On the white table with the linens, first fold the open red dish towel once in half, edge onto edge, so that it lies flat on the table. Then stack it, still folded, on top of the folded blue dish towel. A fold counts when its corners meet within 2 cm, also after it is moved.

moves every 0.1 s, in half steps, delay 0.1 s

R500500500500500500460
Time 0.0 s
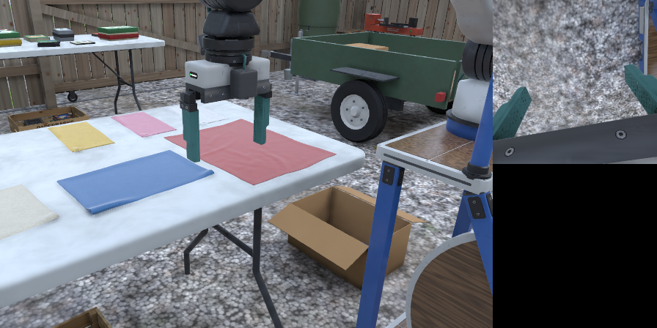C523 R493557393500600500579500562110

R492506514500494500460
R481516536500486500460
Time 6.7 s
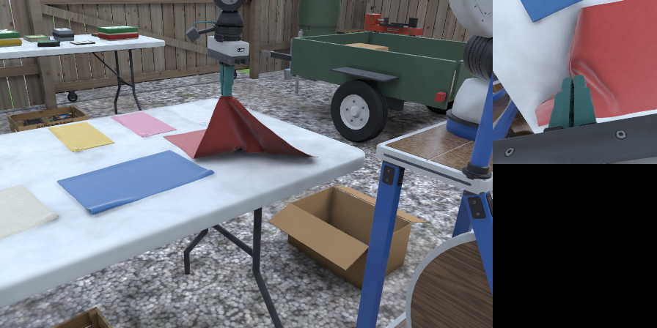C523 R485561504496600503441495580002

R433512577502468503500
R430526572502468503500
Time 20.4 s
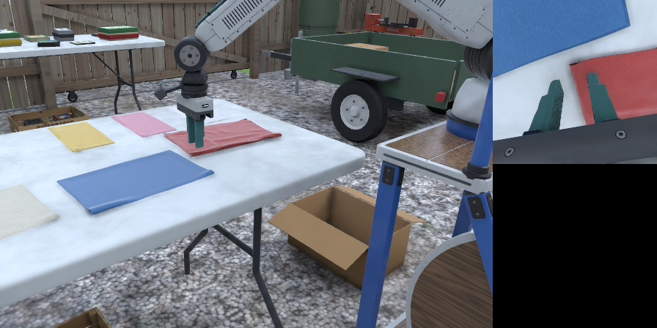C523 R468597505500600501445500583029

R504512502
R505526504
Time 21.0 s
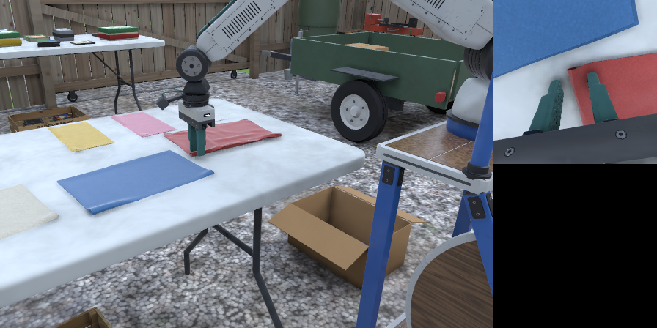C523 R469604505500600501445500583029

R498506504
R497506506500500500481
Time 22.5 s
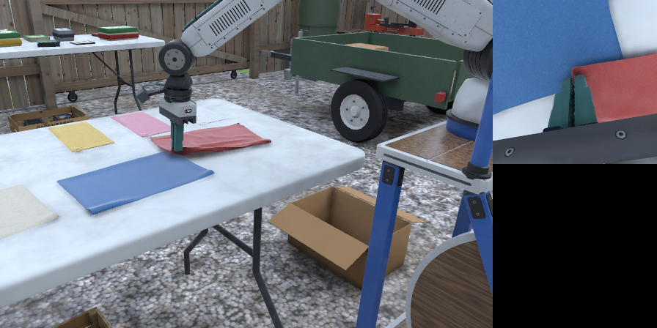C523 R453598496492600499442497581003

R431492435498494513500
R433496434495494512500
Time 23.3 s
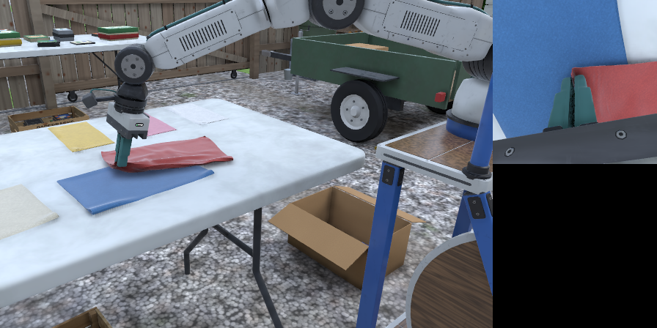C523 R426597465475597494438489578003

R477502410495496512500
R489504407497496511500
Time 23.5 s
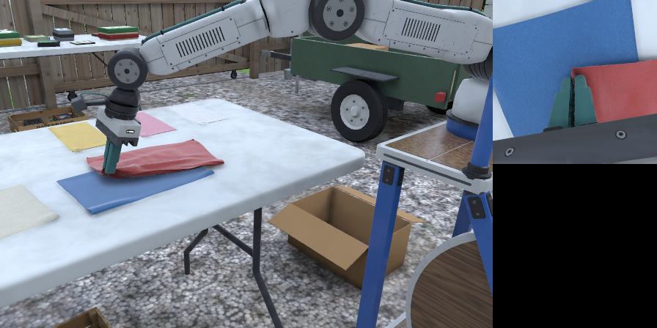C523 R424597455471595492437488577003

R502510409498496508500
R511512413
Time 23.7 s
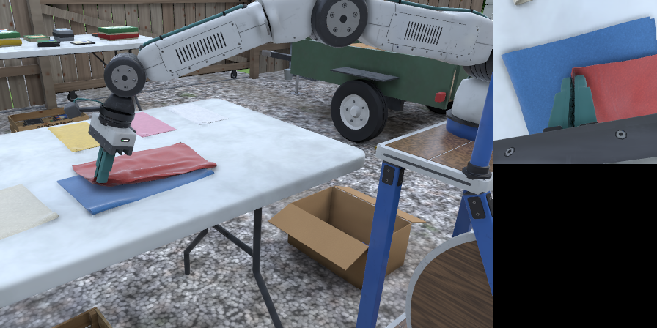C523 R424598445468594491437486576003

R516518427
R516520443501500502500
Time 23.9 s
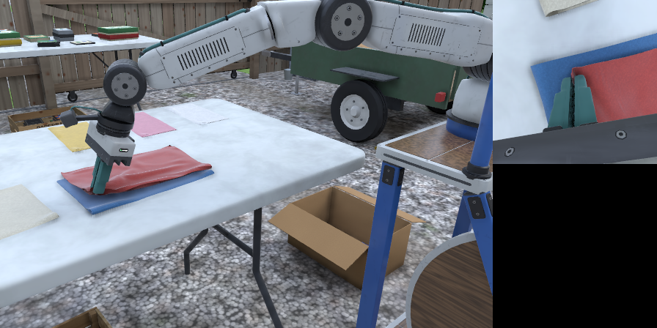C523 R425600436468594491436486576003

R509514472
R503504489
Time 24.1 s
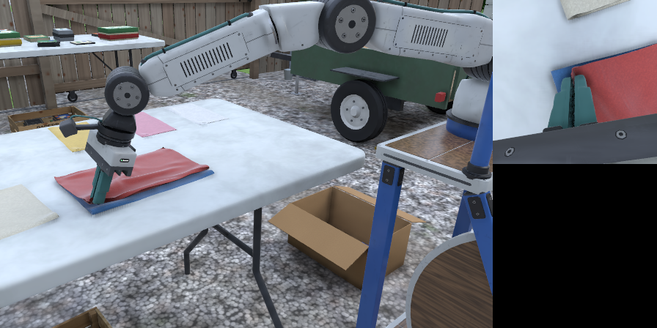C523 R426601432467594491437485576003

hold
hold
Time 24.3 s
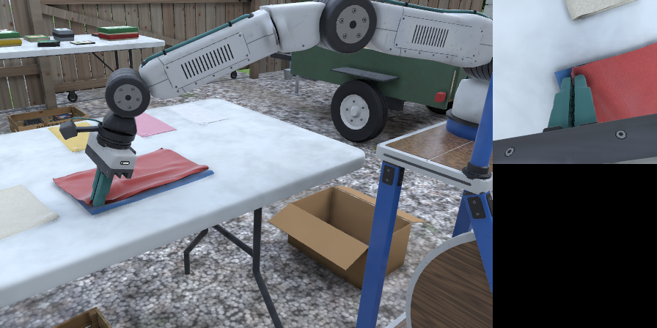C523 R426601432467594491437485576003

R501498502500500500513
hold
R500500500
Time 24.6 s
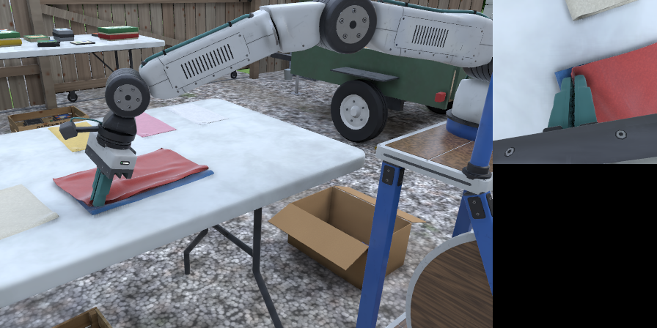C523 R427601432467594491437485576003

hold
hold
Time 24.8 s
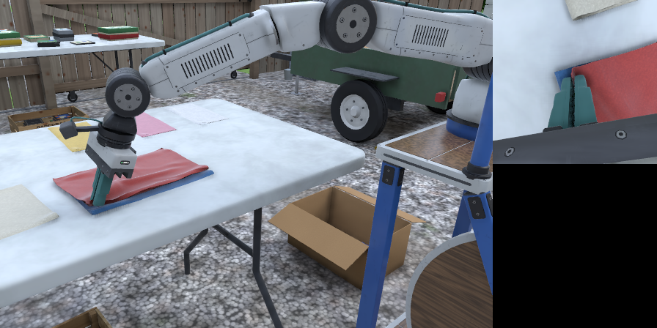C523 R427601432467594491437485576005

hold
R500498500500500500512
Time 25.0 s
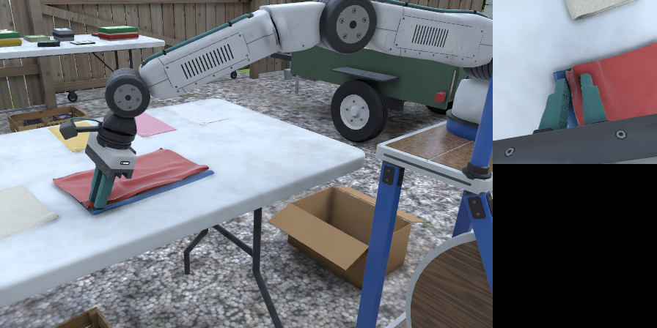C523 R427601432467594491437485576016

R503496498
R506488494500500500532
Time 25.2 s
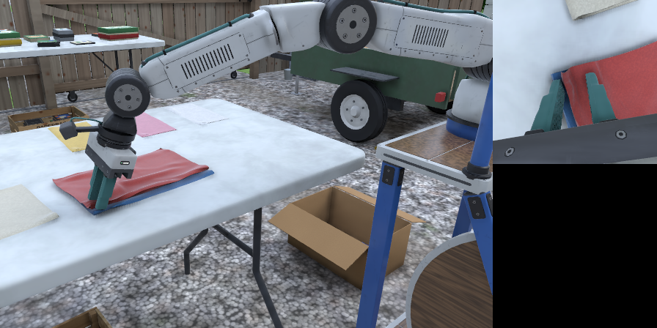C523 R427601432467594491437485576028

R506468494
R507448496
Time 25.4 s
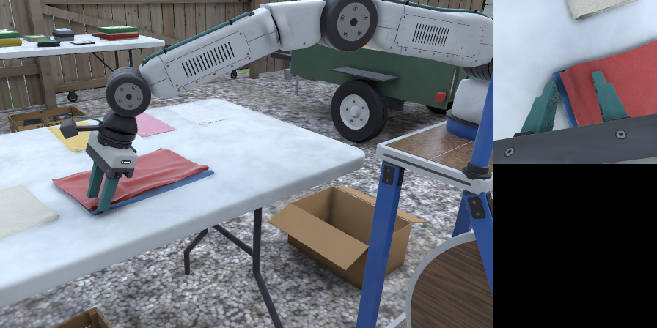C523 R427600432467594491437485576060

R513426499
R523412503
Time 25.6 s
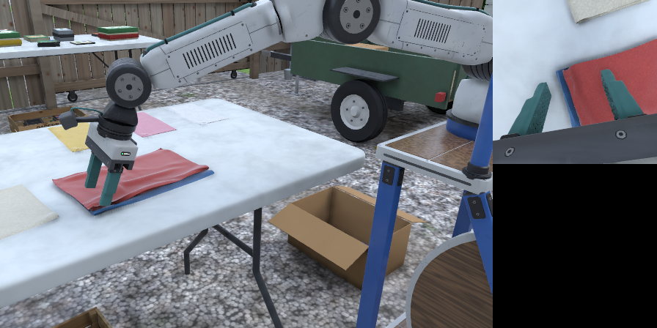C523 R428593431467594491437485576060

R533406506
R540414510
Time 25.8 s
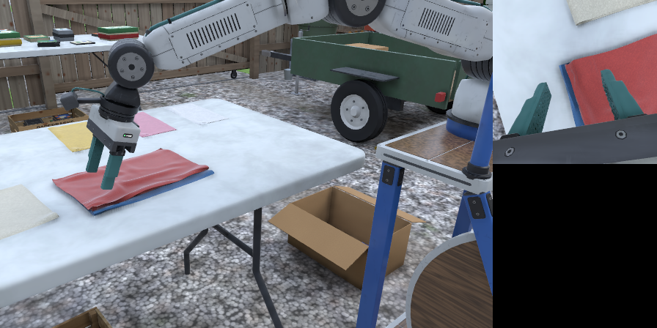C523 R431583432467594491437485576060

R538428511
R530450508
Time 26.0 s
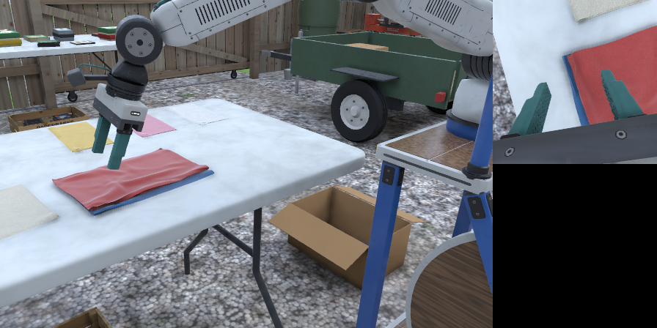C523 R435574433467594491437485576060

R516476505
R505492502
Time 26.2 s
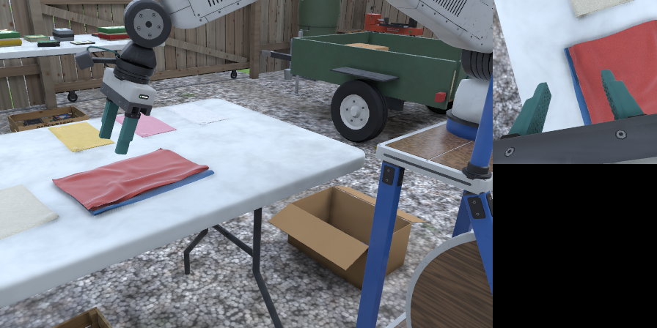C523 R438569434467594491437485576060

hold
hold
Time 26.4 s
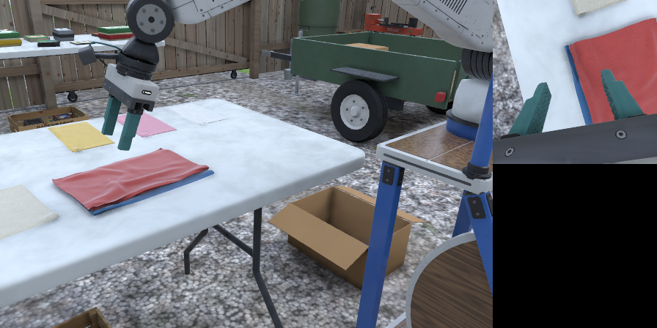C523 R439569434467594491437485576060

hold
hold
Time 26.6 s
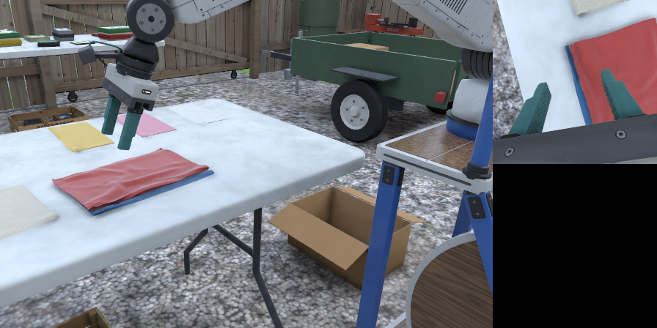C523 R438569434467594491437485576060

hold
hold
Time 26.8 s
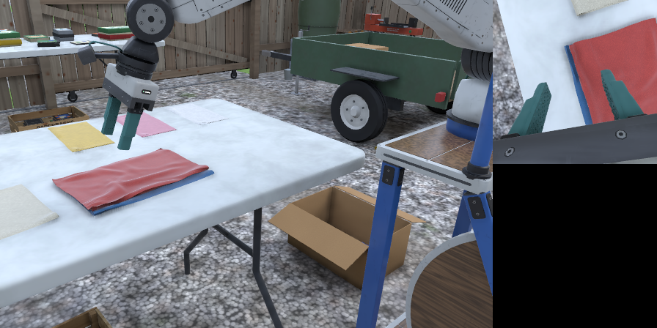C523 R438569434467594491437485576060

hold
hold
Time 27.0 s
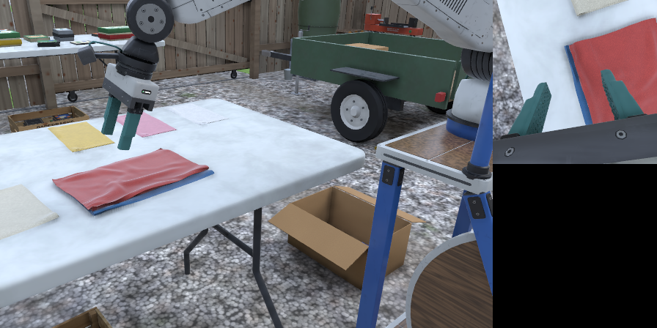C523 R438569434467594491437485576060

hold
hold
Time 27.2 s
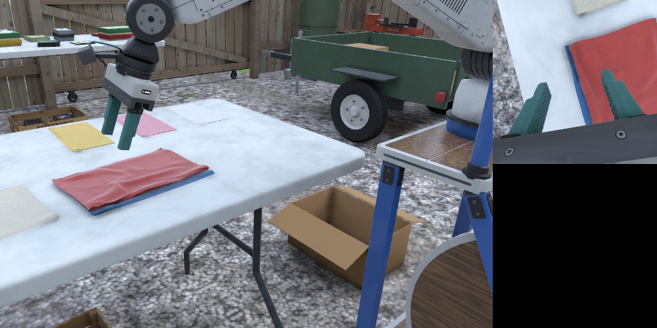C523 R438569434467594491437485576060

done
